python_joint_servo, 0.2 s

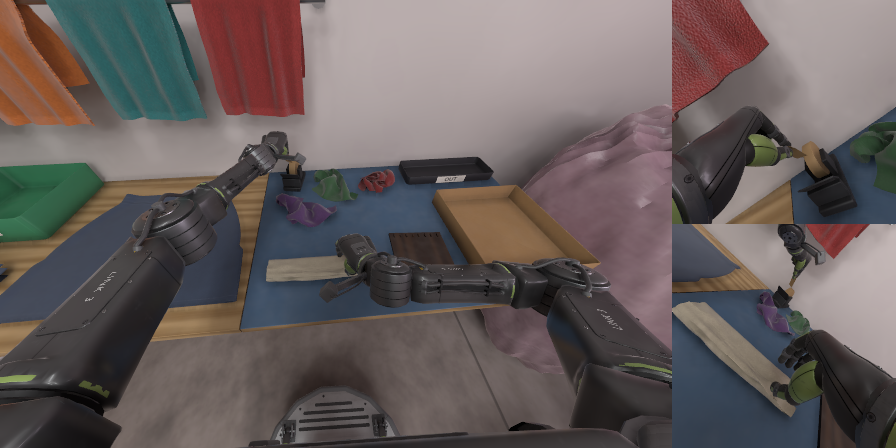R joints 58 38 -85 129 8 -79 77, 437 -45 852, 30 9 -95, 91 26 31, 31, tips 15 23 125, 21 70 125, 4 70 126, -13 71 122, -27 73 109. L joints 79 7 -81 24 26 -15 54, 837 134 943, 60 -5 -80, -79 8 -61, 0, tips 13 -41 125, 16 -53 126, 6 -45 63, -10 -43 56, -22 -41 51. Torso joints 374. Base. Head -3 46. Camera 104 -5 1344, 69 -3 -72, -5 -100 0
right.servo_j([1.008, 0.655, -1.479, 2.254, 0.133, -1.371, 1.345])
right.gripper.move(0.031)
right.move_thumb(0.015, 0.023, 0.125)
right.move_index(0.021, 0.070, 0.125)
right.move_middle(0.004, 0.070, 0.126)
right.move_ring(-0.013, 0.071, 0.122)
right.move_little(-0.027, 0.073, 0.109)
left.servo_j([1.381, 0.116, -1.413, 0.424, 0.455, -0.260, 0.950])
left.gripper.move(0.000)
left.move_thumb(0.013, -0.041, 0.125)
left.move_index(0.016, -0.053, 0.126)
left.move_middle(0.006, -0.045, 0.063)
left.move_ring(-0.010, -0.043, 0.056)
left.move_little(-0.022, -0.041, 0.051)
torso.move(0.374)
base.move(0.000, 0.000, 0.000)
head.move(-0.051, 0.805)

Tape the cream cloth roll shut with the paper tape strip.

right.move_index(0.021, 0.069, 0.125)
right.move_middle(0.004, 0.070, 0.125)
left.servo_j([1.391, 0.119, -1.418, 0.429, 0.481, -0.267, 0.929])
left.move_thumb(0.017, -0.065, 0.116)
left.move_index(0.021, -0.029, 0.115)
left.move_middle(0.006, -0.045, 0.062)
left.move_little(-0.021, -0.041, 0.051)
